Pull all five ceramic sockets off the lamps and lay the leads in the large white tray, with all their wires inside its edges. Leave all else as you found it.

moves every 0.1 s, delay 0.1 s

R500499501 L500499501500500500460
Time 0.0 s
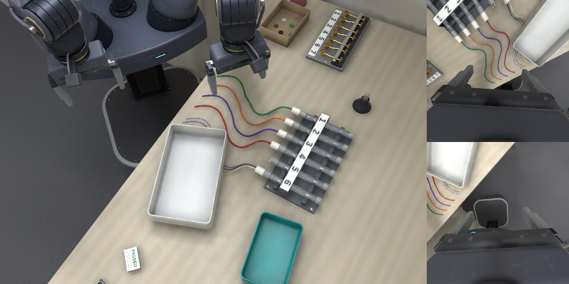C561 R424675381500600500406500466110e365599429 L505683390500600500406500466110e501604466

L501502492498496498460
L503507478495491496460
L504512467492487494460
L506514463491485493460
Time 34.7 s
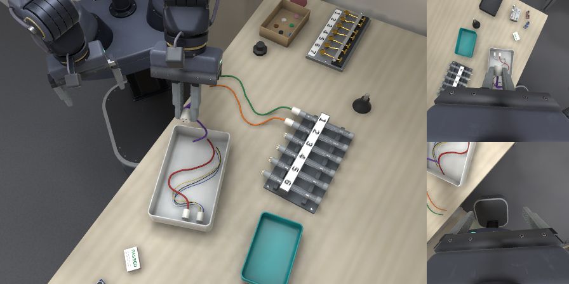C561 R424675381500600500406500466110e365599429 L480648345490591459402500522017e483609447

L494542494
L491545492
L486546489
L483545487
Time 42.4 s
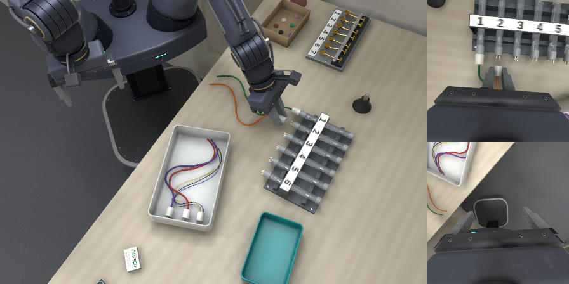C561 R424675381500600500406500466110e364599429 L531719387535590476444500417017e477609445

L482467508500511500500
L481455508500514500500
L480449508501516500500
L480446507501517500500
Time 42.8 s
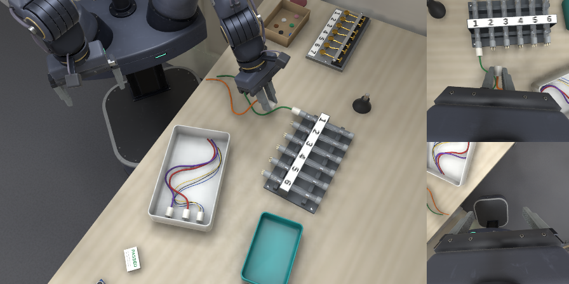C561 R424675381500600500406500466110e365599429 L525705390531590470432499427017e476602456

L479444507500518500500
L479444506500517500500
L478443505500518500500
L477446500500517500500e512497533
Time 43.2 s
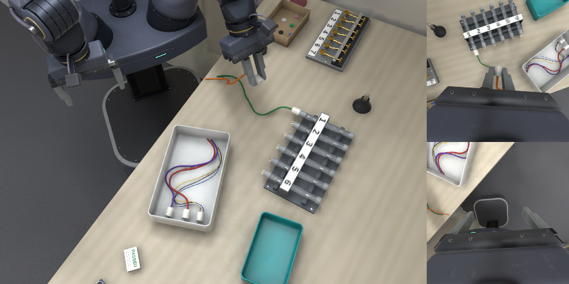C561 R424675381500600500406500466110e365599429 L515679393521591463414500449017e483594483

L474446492500517500500
L470451482500518500500
L468456473500518500500
L468463465500518500500
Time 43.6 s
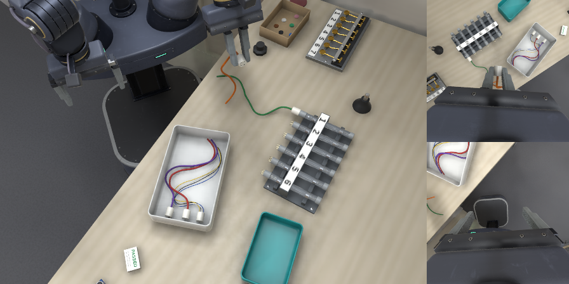C561 R424675381500600500406500466110e365599429 L505661388513590459405500469017e485594488

L467470458500518500500
L469479454500517500500
L470484450500518500500
L473489451499517500500
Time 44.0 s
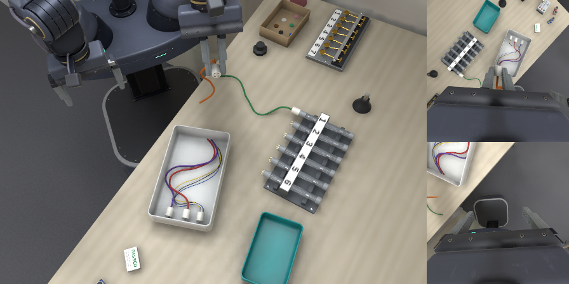C561 R424675381500600500406500466110e365599429 L491649367501591459400500497017e478597469

L477494456499515500500
L481496464499512500500
L485498470499510500500
L488498476499508501500
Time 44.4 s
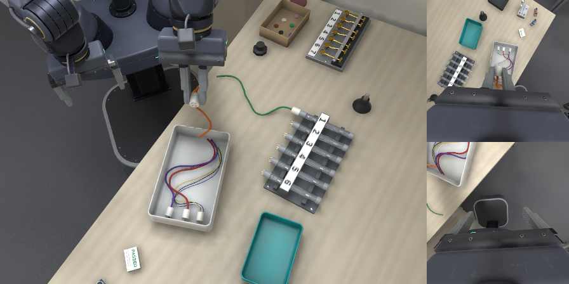C561 R424675381500600500406500466110e365599429 L483648351494591459401500516017e476604453

L492499482499506500500
L495499490499504500500
hold
L499499500
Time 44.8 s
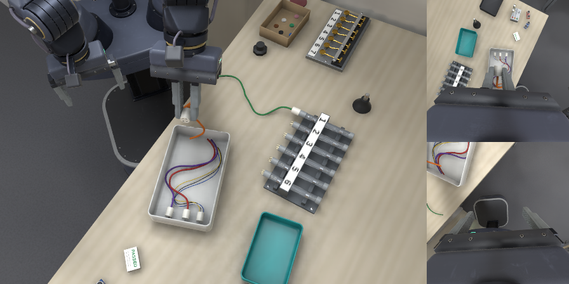C561 R424675381500600500406500466110e365599429 L480648345491591459403500522017e476608447

hold
hold
hold
hold
